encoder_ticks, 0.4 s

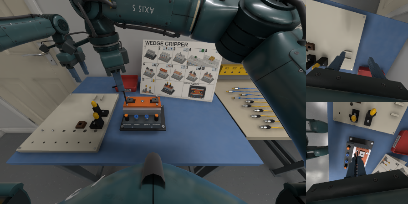R joints 115 -7 -88 71 -68 99 -35, 400 111 1048, 2 -5 -100, 91 42 0, 4. L joints 114 39 -116 56 110 -91 -77, 582 359 989, 1 0 -100, 100 0 1, 69. Torso joints 313. Base. Head 0 43. Camera 112 0 1246, 73 0 -68, 0 -100 0
3351,1964,1044,2858,1273,3171,1650,4,3342,2492,729,2690,3305,1009,1175,69,313,0,0,2048,2049,2537

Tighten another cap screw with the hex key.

3390,1956,975,2817,1361,3137,2208,0,3342,2492,729,2688,3305,1009,1175,69,312,0,0,2048,2049,2537
